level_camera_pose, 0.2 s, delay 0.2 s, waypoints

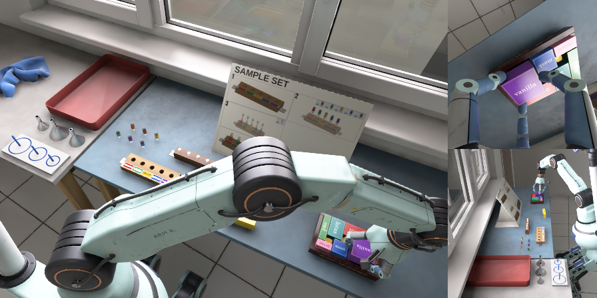R 379 768 284, -6 99 15, -11 -15 98, 65, tips 0 -40 146, 34 19 146, -37 22 146. Base. Camera 830, 2 78 62, 100 -2 0
R595692321494599515489485598065t500500500i500500500m500500500 B500500500

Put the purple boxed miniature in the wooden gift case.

R595694321492599515489484598050t500505499i494497499m507496499 B501500500
